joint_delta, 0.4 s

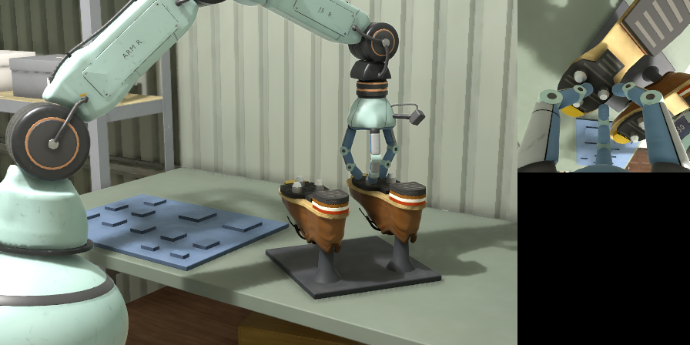R joints 30 33 75 5 63 169, 493 -291 957, 0 0 -100, -93 37 0, 33, tips 0 -27 147, 21 11 146, -20 12 146. Torso joints 232. Base. Camera -780 -982 1295, 78 59 -23, 60 -80 -1

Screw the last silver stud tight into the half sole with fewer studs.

R504467488499545500498t500503500i500501500m500500500
